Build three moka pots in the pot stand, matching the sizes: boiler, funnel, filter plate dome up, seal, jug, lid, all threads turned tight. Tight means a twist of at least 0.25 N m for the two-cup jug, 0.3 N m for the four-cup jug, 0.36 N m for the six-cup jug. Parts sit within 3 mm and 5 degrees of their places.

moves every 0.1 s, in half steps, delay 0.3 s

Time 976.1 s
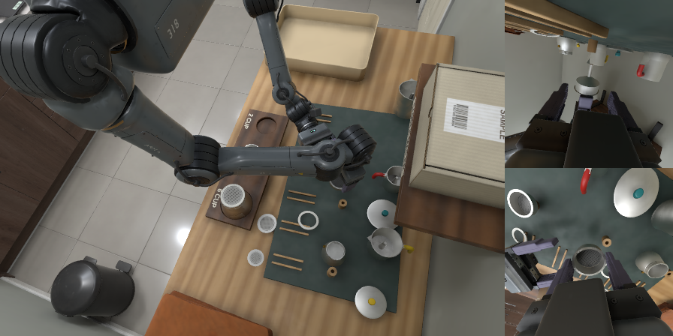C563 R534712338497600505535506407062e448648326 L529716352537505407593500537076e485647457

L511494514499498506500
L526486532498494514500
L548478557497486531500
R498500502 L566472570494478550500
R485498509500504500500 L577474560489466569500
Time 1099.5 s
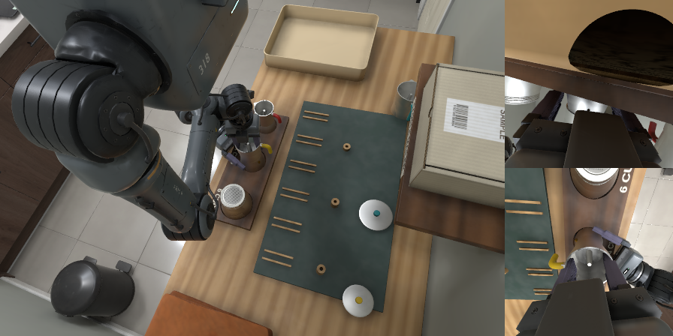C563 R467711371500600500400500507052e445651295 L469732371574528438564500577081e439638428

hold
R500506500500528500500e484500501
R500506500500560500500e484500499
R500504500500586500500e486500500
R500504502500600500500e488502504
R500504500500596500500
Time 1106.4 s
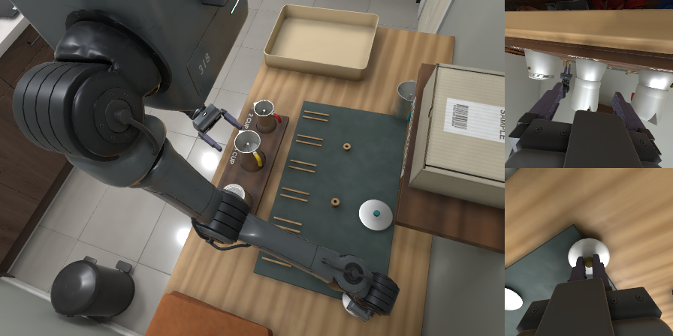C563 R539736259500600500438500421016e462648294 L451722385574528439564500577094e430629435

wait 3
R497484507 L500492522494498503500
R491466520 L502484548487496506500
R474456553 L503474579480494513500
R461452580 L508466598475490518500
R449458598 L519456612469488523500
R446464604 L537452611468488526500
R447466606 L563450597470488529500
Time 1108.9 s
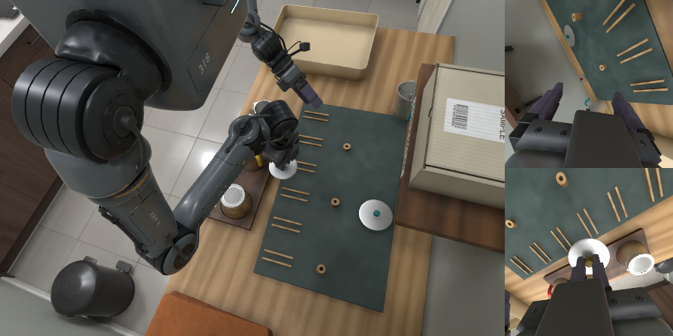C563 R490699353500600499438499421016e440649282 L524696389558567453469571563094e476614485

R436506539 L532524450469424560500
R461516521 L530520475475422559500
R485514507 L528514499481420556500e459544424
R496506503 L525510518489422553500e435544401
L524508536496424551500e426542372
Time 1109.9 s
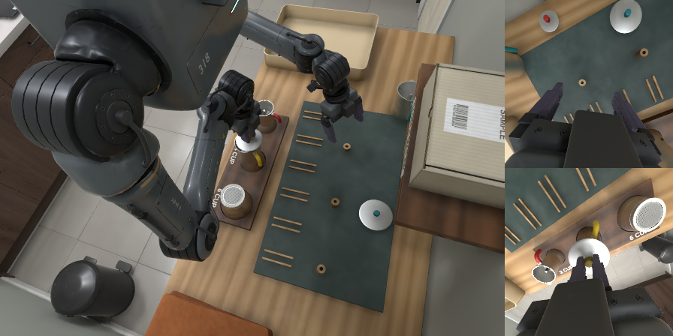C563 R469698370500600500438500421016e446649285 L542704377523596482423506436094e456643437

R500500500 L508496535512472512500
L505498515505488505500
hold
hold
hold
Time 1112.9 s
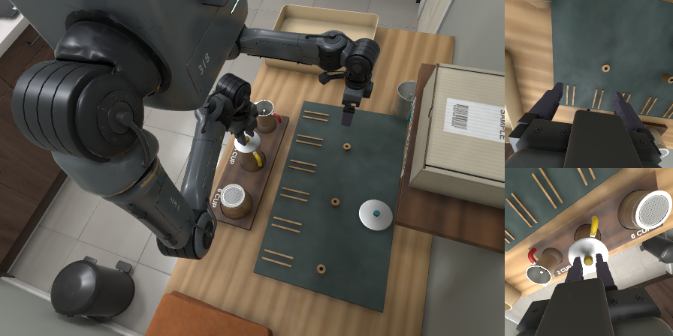C563 R467699371500600500439500421027e446649285 L549707391502600500467500406094e463648421

R548506385500488500500 L589558451494500487469
R546514385500488500500 L589552453496500488500
R545514383500490500500 L591544452496500490500
R549514382500490498500 L594536454497500492500
R549516382500488498500 L594530454497500492500
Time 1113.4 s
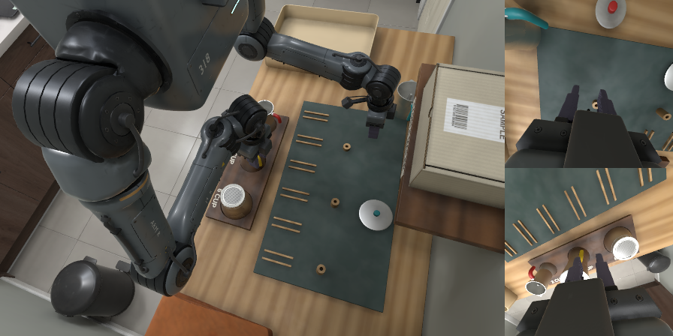C563 R477696346499600500446500416027e436646271 L569721381511599496467500406035e479651420

R549516382498488498500 L592524456
R547516383498488500500 L586520459499500496500
R549516380498488500500 L569514466499502496500
R547516381500490500500 L545508478
R544516385500490498500 L519504491500500498500
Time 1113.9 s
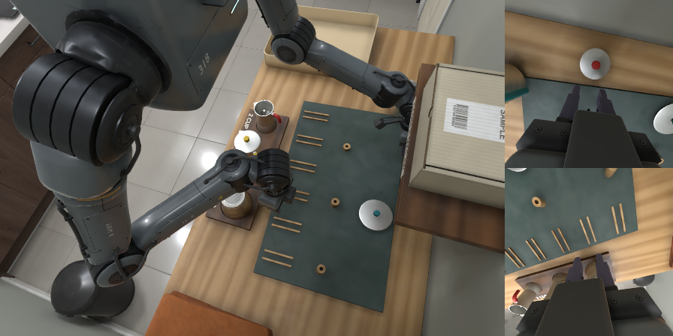C563 R491700314500600500456500410027e412642275 L594731368517598494467500406035e506647410

R541516394500490498500
R531512420498492500500 L498502500
R522508450
R512504474500498500500
hold
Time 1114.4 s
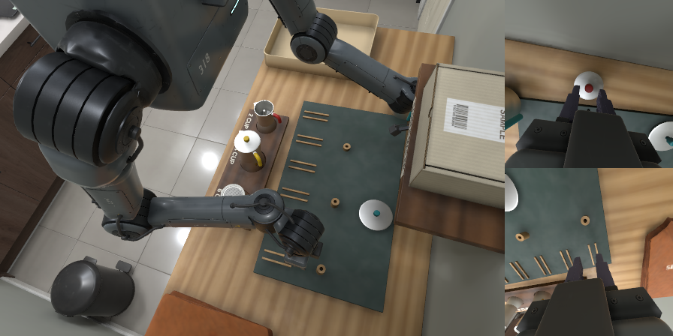C563 R502703282500600501465501406027e415647298 L603732364519598494466500406035e518642404

hold
hold
hold
L500508500
L500518498
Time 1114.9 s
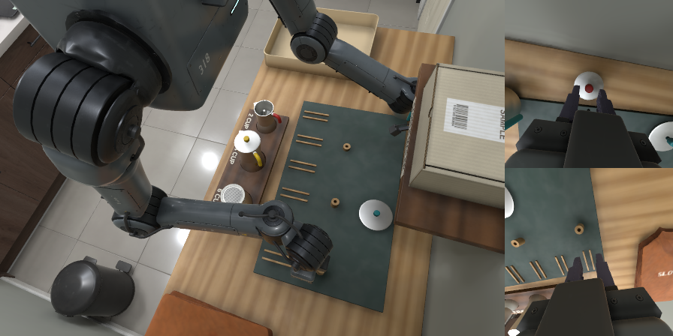C563 R505704278500600501466501406027e419648299 L603732364519598493466500406035e518642404

L504522497
L504520497
L504516499
L502512500498500500478
L502508500
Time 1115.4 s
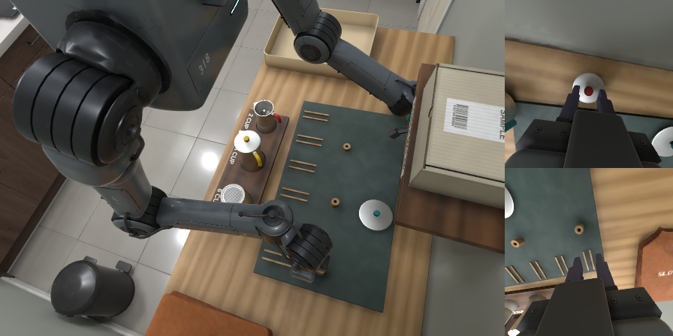C563 R505704278500600500466500406027e419648299 L603736364519598493466500406035e520641403

hold
hold
hold
hold
L500500500502500500493
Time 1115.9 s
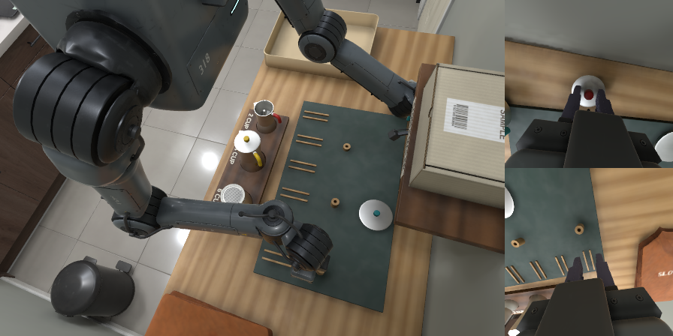C563 R505704278500600500466500406027e419648299 L604738364519598493466499406023e523639401

hold
L500500500500500500504
hold
hold
hold
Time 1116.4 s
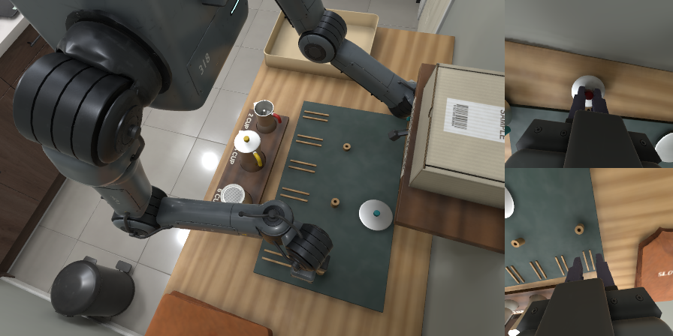C563 R505704278500600500466500406027e419648299 L604738364519598493466500406016e523639401

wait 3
L488484504
L475464508
L448452519500502500500
L429442526
L410442531500504500500
L394448536500508502500
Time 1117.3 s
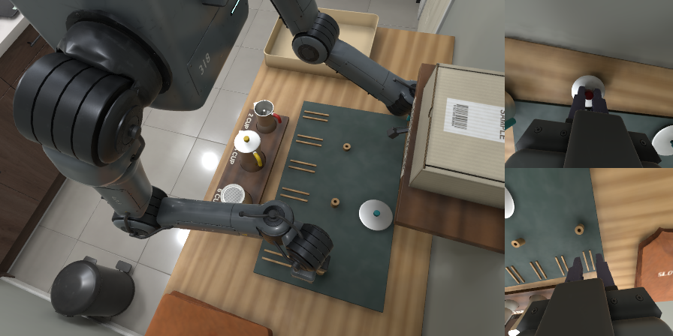C563 R505704278500600500466501406027e419648299 L600733365519598493466500406016e512645407

L385458541500508502500
L382468544500508500500
L381472542500508500500
L379476540500510502500
L379478540500510502500
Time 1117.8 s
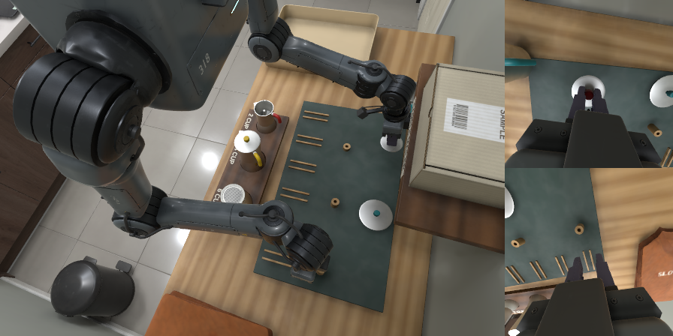C563 R505704278500600501466501406027e419648299 L576720373518598492461500408016e487651418

L379478542500508500500
L379478542500508500500
L381478540500510502500
L381478540500510502500
L381478542500508500500
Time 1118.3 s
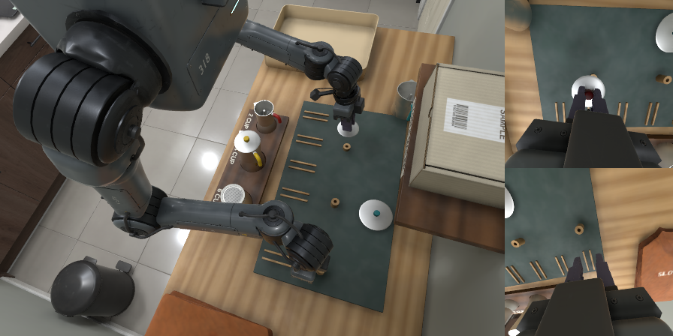C563 R505704278500600501466501406027e419648299 L543713385518598491454500411016e456644434

L381478542500508500500
L381478542500510500500
L383478540500510500500e475400579
L385482539500508500500e489406569
L410494529500506500500e520436561
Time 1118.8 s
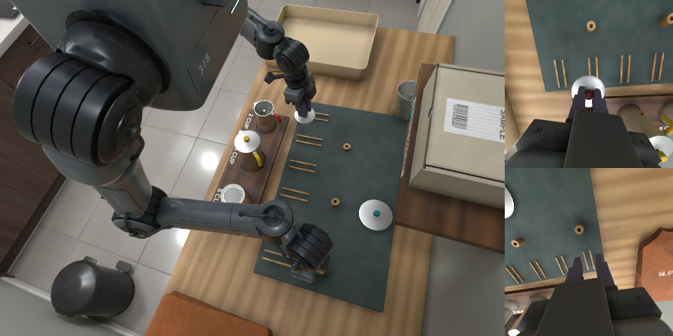C563 R505704278500600501466501406027e419648299 L507706397516598489445500416016e438617466

L445506521500504500500e536470545
L471510511e524490522
hold
hold
hold
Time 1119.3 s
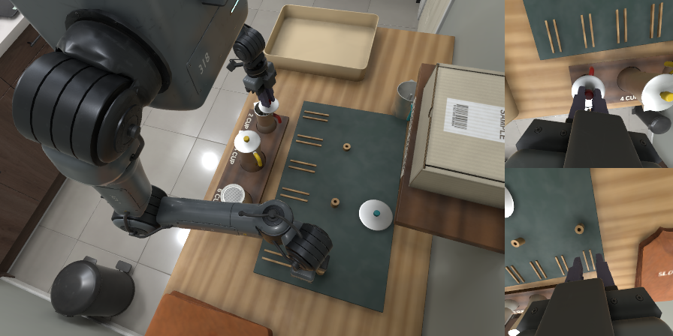C563 R505704278500600501466501406027e419648300 L484703405516598488441500420016e440603479

hold
hold
hold
L491506506500502500500e518498511
L482514513e532496521
L488516510e531502517
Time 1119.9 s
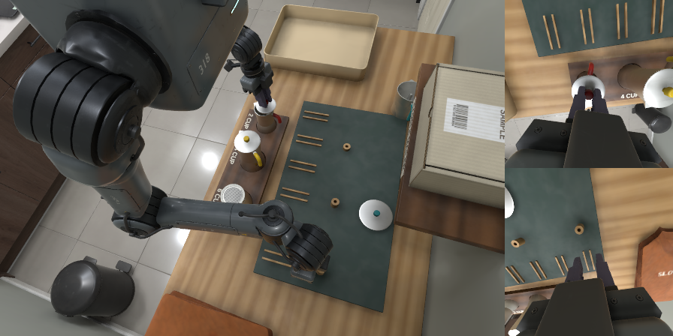C563 R505704278500600500466500406027e419648299 L482704406516598488441500420016e441602480

L494516503e524510508
L500514500e521512505
L500512500e519510505
L500510500e519508505
L500506500e519506505
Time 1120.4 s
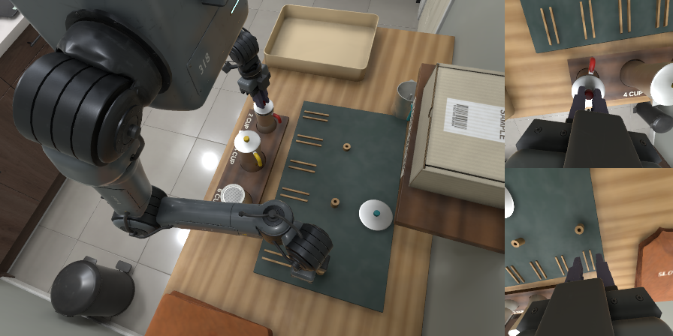C563 R505704278500600500466500406027e419648299 L480708408516598488440500420016e447603483

L500504500e511504502
Le504502501
hold
hold
L500500500500500500511
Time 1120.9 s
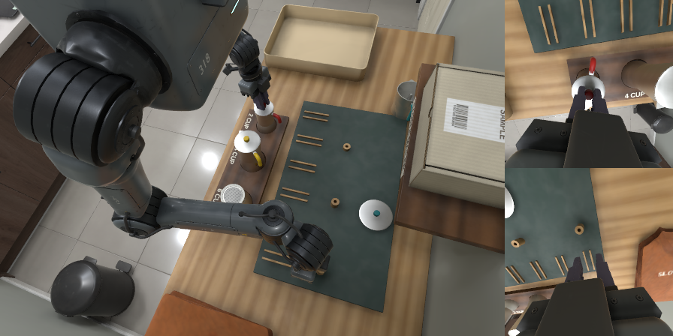C563 R505704278500600500466500406027e419648299 L480710408515598488440500420016e451605484

hold
hold
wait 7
Le491498495
Le474494488
Re503500491 Le461492484
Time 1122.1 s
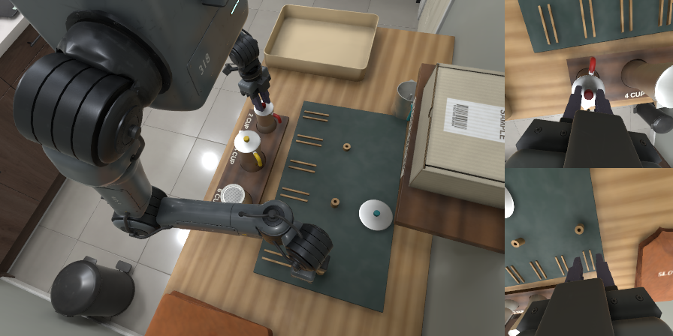C563 R505704278500600500466500406027e419648299 L480710408515598488440499420027e451605484

L502494500e463492486
L504478499
L518460497500498500500
L551450489503492504500
L574452482503490508500
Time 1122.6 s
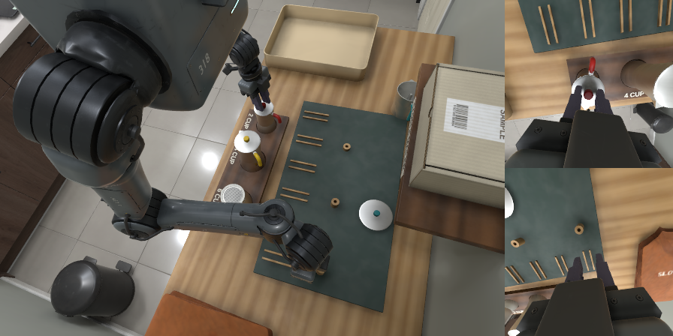C563 R505704278500600500466500406027e419648298 L480709408515598488440499420027e445603482

L572472482503492506500
L557492488503494504500
L551498487501492504500e470540456
L551498487501492504500e426554411
L553502487503494504500e410570363
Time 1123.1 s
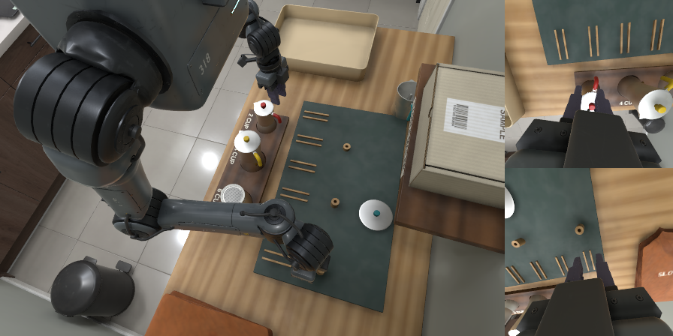C563 R505704278500600500466500406027e419648298 L496698404512599491446499416027e449608481

L555506487503494506500e427582332
L557508486503494506500e460580322
L559508486503492506500e493570337
L574510482503490506500
L602512477505488507500
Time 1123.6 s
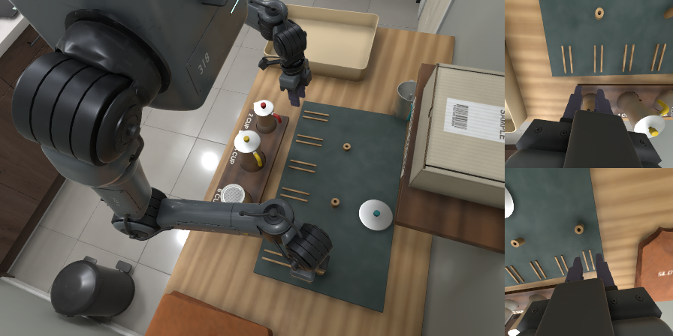C563 R505704278500600500466500406027e419648298 L510699401509599493452499413027e432623454

L613514473506486509500
L611514473505486507500
L588510481505488505500
L561506490505492503500
L529504493502496502500
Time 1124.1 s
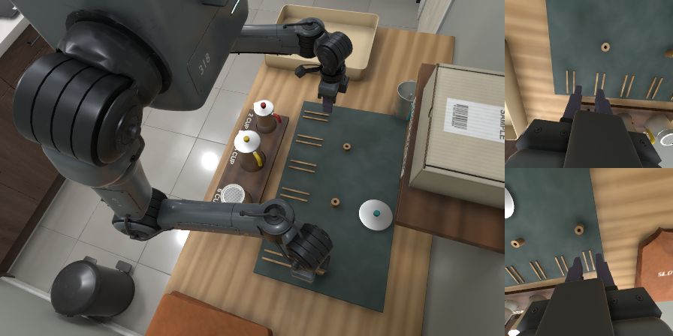C563 R505704277500600500466500406027e419648298 L535703395502600497461498408027e445642416

L510502498
hold
hold
hold
B501494500
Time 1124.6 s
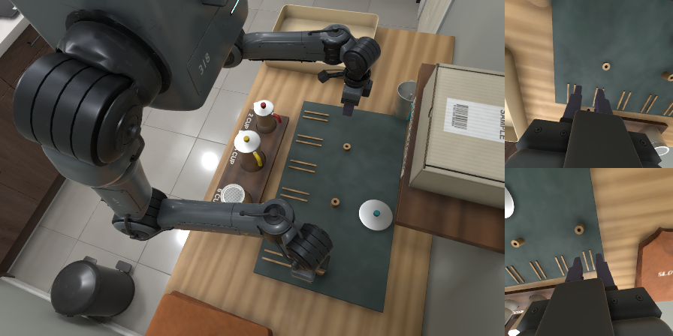C563 R505704278500600500466500406027e419648298 L546704393500600500466500406027e461648413

B502482500
B502472500
B502471500
B502482500
hold
hold
